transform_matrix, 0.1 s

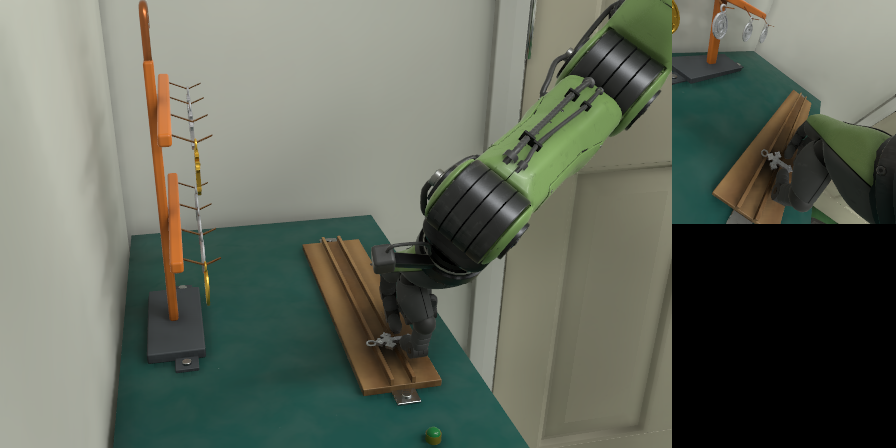R 354 -495 12, 0 -3 -100, -76 -65 2, 8, tips 17 30 106, 18 64 107, 7 43 74, -10 40 66. Camera 985 -278 438, -83 -39 -40, -42 91 0
matrix: 0.649 -0.761 -0.004 0.354 -0.761 -0.649 -0.029 -0.495 0.020 0.022 -1.000 0.012; gripper: 0.008; thumb: 0.017 0.030 0.106; index: 0.018 0.064 0.107; middle: 0.007 0.043 0.074; ring: -0.010 0.040 0.066

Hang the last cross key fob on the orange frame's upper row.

matrix: 0.649 -0.760 -0.006 0.355 -0.760 -0.649 -0.032 -0.495 0.021 0.026 -0.999 0.012; gripper: 0.009
